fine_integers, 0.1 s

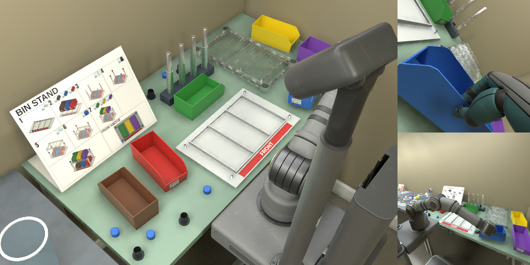R 260 -552 77, 22 -20 -96, 98 7 21, 0, tips 11 34 103, 18 41 105, 4 45 105. Base. Camera -201 671 1146, 44 -51 -74, -75 -66 1
26038,-55241,7650,19601,20626,99,0,1090,3441,10335,1803,4137,10525,406,4475,10537,0,0,0

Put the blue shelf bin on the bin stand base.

26926,-52835,10804,18310,21787,371,0,1807,6638,8340,1447,1825,9198,406,3050,9721,7,1,2
